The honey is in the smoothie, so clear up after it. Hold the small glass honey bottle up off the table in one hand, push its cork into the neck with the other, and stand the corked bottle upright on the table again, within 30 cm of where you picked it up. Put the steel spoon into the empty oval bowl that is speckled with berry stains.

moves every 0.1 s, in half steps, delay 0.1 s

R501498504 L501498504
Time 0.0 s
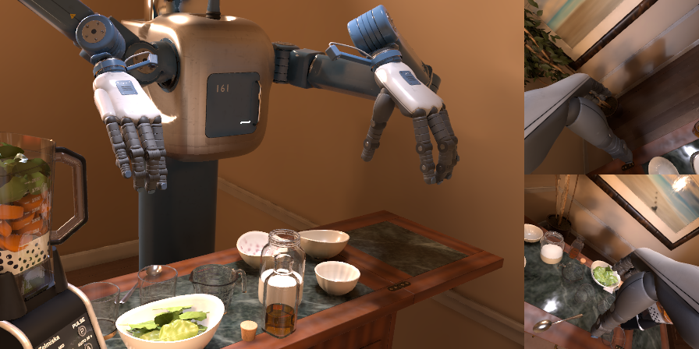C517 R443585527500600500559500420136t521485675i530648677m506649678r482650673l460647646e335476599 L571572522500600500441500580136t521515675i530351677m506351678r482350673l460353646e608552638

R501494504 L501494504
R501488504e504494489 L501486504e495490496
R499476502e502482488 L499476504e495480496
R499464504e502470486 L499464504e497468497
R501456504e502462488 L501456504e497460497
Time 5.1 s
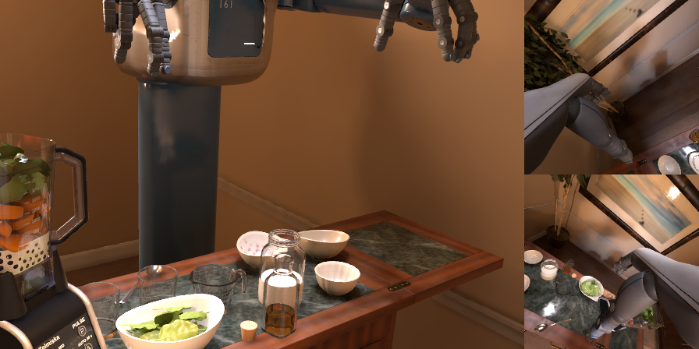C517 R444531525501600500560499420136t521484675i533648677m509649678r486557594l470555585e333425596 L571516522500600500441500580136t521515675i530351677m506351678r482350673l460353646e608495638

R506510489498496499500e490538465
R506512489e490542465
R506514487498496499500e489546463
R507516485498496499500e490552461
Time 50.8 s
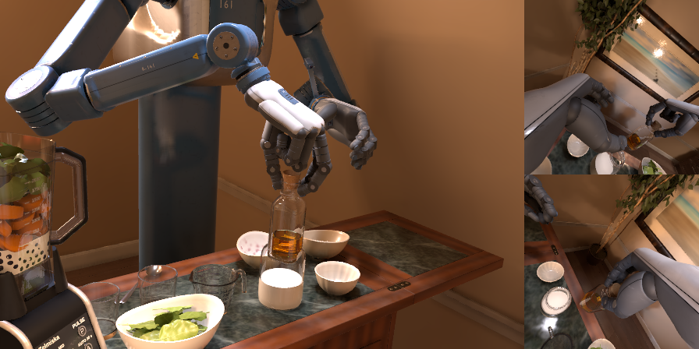C517 R519587510499600501594501465026t522543676i533587677m509594677r485561580l469559573e389558550 L544574565463535414408500539091t521490676i530378678m505378678r482377673l461374655e579591728

R497588501
R498586499 L499498504
R497584501499500497500t501534487i498486495
R497578501
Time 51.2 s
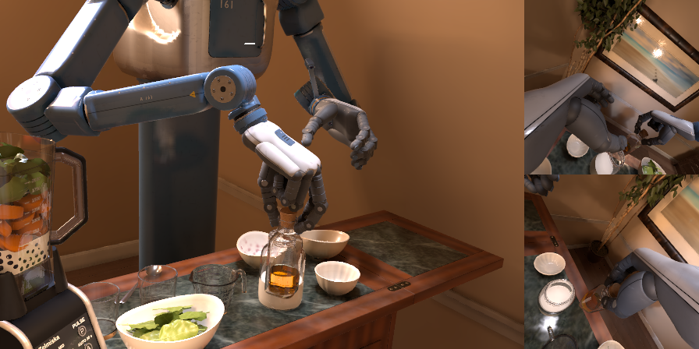C517 R519606509499600501594501465026t522543676i534587677m509594677r485561580l469559573e388563555 L544574565463535414408500540091t521490676i530378678m505378678r482377673l461374655e579591728

R499566502
R501552503
R501536503
R499524504
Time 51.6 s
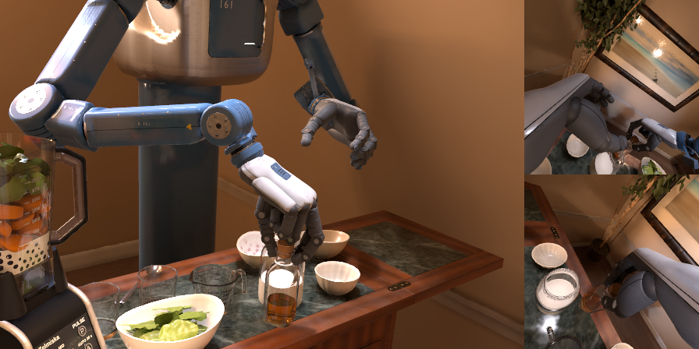C517 R518620509500600501594500465026t522543676i534587677m509594678r485561580l469559573e388567558 L544574565463535414408500540091t521490676i530378678m505378678r482377673l461374655e579591728

R499514504
R501508504
hold
hold
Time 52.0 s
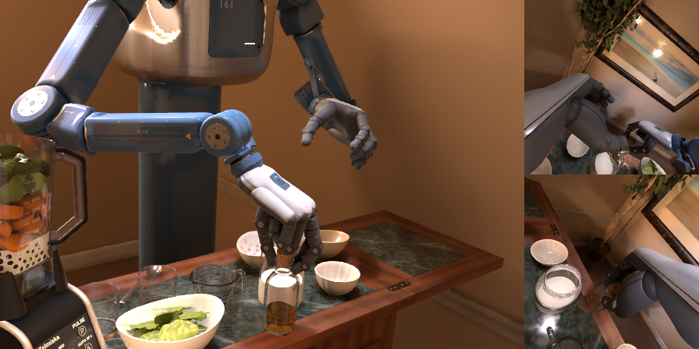C517 R518623509500600500594500465026t522543676i534587677m509594677r485561580l469559573e388568559 L544574565463534414408500540091t521490676i530378678m505378678r482377673l461374655e579591728

hold
hold
hold
hold
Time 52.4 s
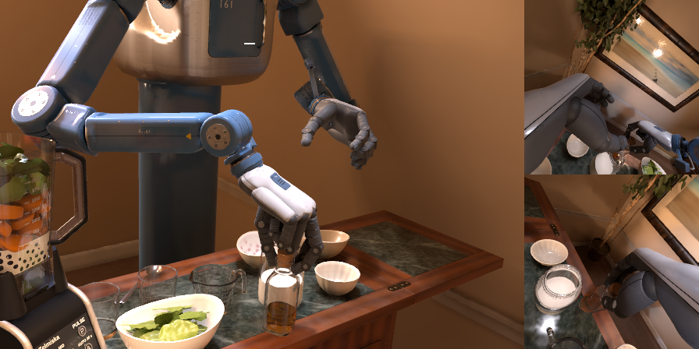C517 R519623509500600500594500465026t522543676i534587677m509594677r485561580l469559573e388568559 L544574565463534414408500540091t521490676i530378678m505378678r482377673l461374655e579591728

L499498502
L500498500
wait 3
Rt501521494i498491497m499489496
Rt500504499i500499499m500498499
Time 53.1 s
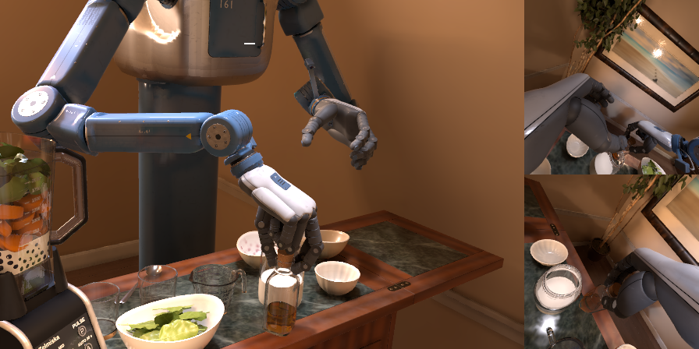C517 R519623509500600500594500465026t522543676i534587677m509594678r485561580l469559573e388568559 L544574565463534414408500540091t521490676i530378678m505378678r482377673l461374655e579591727

Rt500499500i500501500m500501500
hold
Ri500501500m500501500
Rt500500499i500501500m500501500
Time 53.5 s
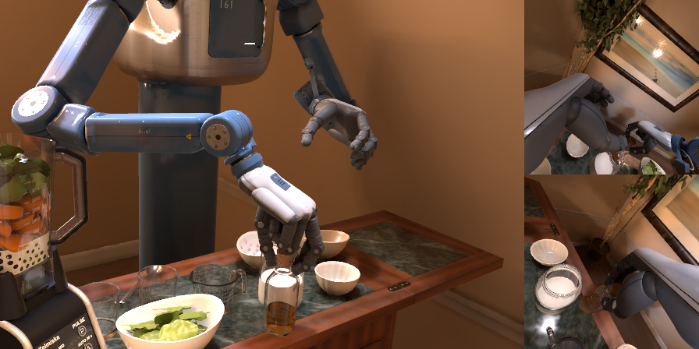C517 R518623509500600500594500465030t522540676i534589677m509595678r485561580l469559573e388568559 L544574565463534414408500540091t521490676i530378678m505378678r482377673l461374655e579591727

Rt500497500i500504500m500504500
Rt500491500i500511500m500508500r500500504l500500503
Rt499490500i499511500r500499506l500499505
R499496502t499492500m500503500r500497510l500498505
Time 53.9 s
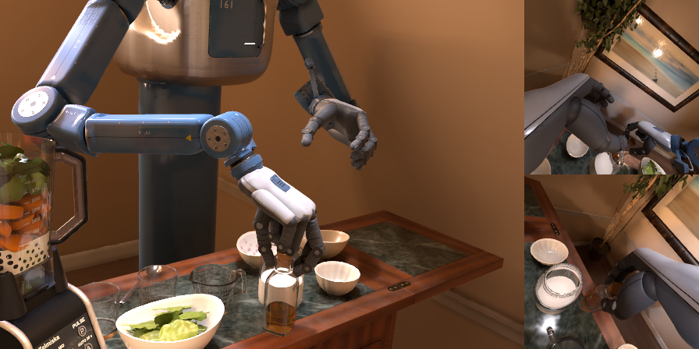C517 R518623509500600501594500465044t522534676i534597677m509602678r485561582l469559574e388568559 L544574565463534414408500540091t521490676i530378678m505378678r482377673l461374655e579591728

Rt500498501i500502501m500499501r500498506l501497507
Rt500501501m500498501
R501492504t500503500m500498500r500500503l501498504
R501480504l501500502
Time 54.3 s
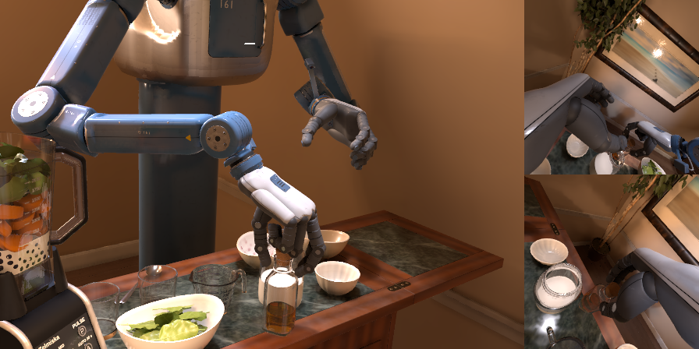C517 R518623509500600501594500465050t521530677i534601678m509602678r486558590l469556582e388568559 L544574565463534414408500540091t521490676i530378678m505378678r482377673l461374655e579591728

R499462504r500500503l501500502
R497442503r500499502
R491428508
R475424517
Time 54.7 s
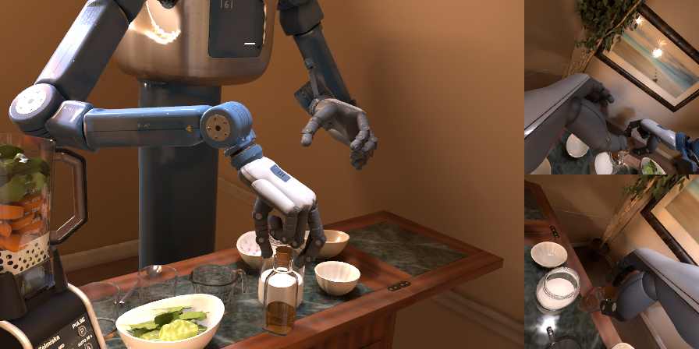C517 R518615509501600500594500465048t521532676i534601678m509601678r486558593l470555585e386565557 L544574565463534414408500540091t521490676i530378678m505378678r482377673l461374655e579591728

R455430529500498500500
R427440541
R410454550501498498500
R399470557501498498500e391458531 Le506496494
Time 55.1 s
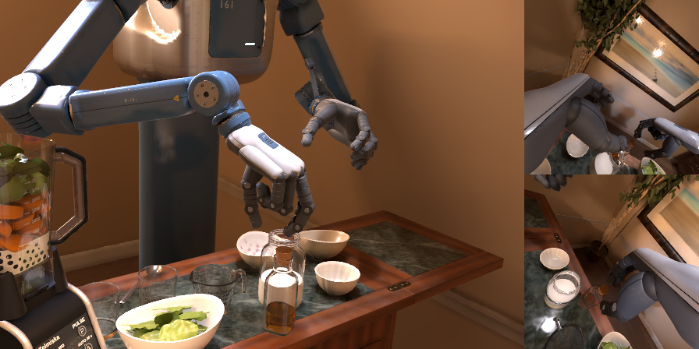C517 R508602515501600499594499466048t521532676i534601678m509601678r486557594l470555585e371557558 L544574565463534414408500540091t521490676i530378678m505378678r482377673l461374655e579591728

R397484559501498498500
R399494557501498498500 L499498502
R404500555 L501498503
R414502550503498499500
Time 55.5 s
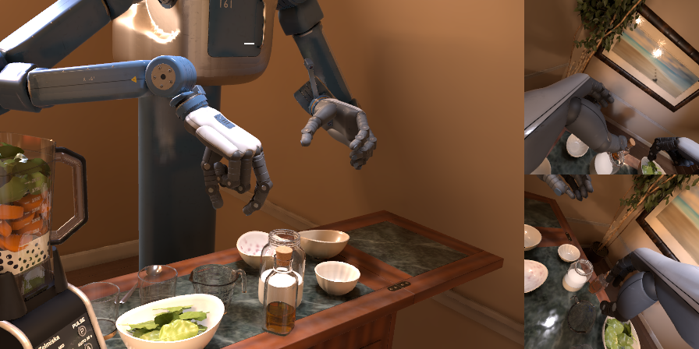C517 R487598526504600498594495467048t521532676i534601678m509601678r486557594l470555585e347544566 L544574565463534414408500540091t521490676i530378678m505378678r482377673l461374655e580591727

R424502545
R432502541
R443502534500500500500
R453500529e464408501
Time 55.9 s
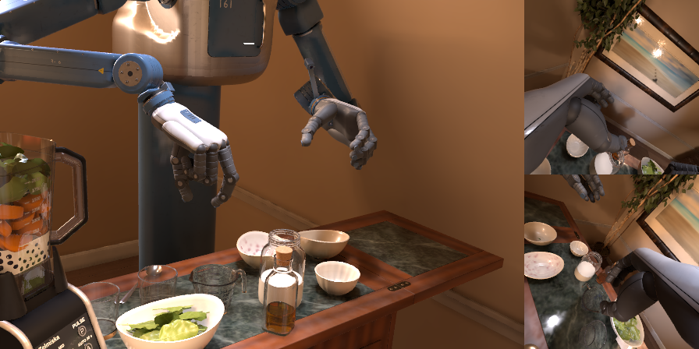C517 R472599534505600498594494467048t521532676i534601678m509601678r486557594l470555585e333525570 L544574565463534414408500540091t521490676i530378678m505378678r482377673l461374655e580591727

R458502526e475392487
R458500524e487372477
R458502524500498500500
R455514529
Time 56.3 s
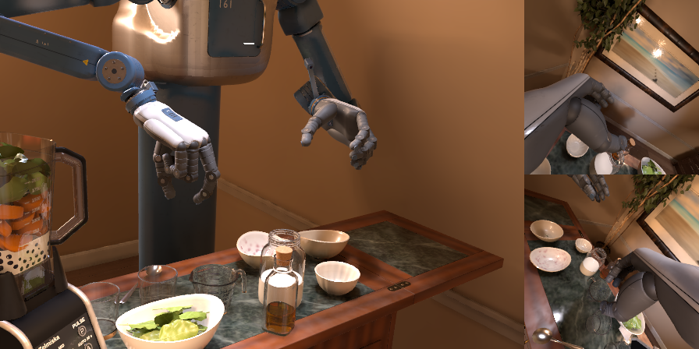C517 R464599538506600497594494467048t521532676i534601678m509601678r486557594l470555585e329498566 L544574565463534414408500540091t521490676i530378678m505378678r482377673l461374655e580591727

R447532533501498498500
R444552536
R446576531
R450598530
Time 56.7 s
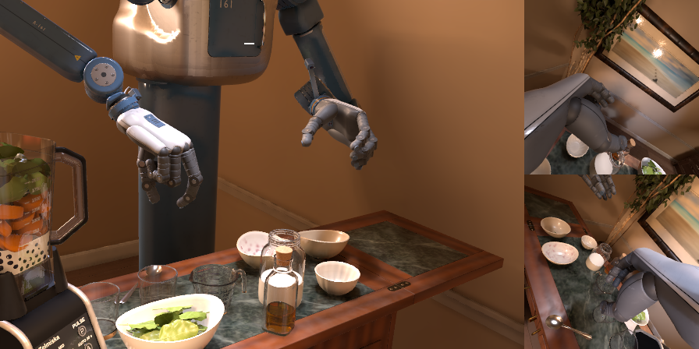C517 R454607544507600497595492468048t521532676i534601678m509601678r486557594l470555585e331485564 L545574565463534414408500540091t521490676i530378678m505378678r482377673l461374655e580591727

R453608527500500500500
R458606526
R460600525
R465586522498500499500
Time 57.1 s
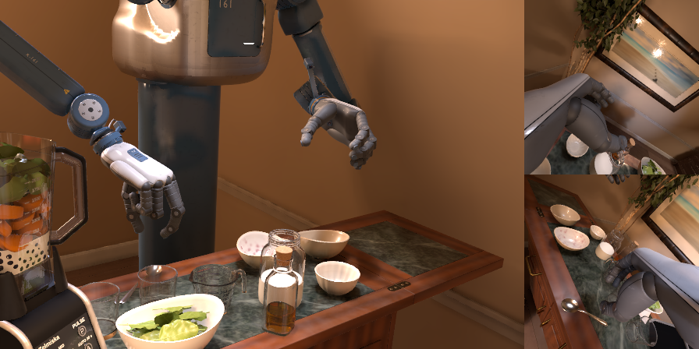C517 R445629548508600498595492469048t521532676i534601678m509601678r486557594l470555585e328500568 L544574565463535414408500540091t521490676i530378678m505378678r482377673l461374655e580591727

R475562517
R484536511
R494514506500500500500
hold
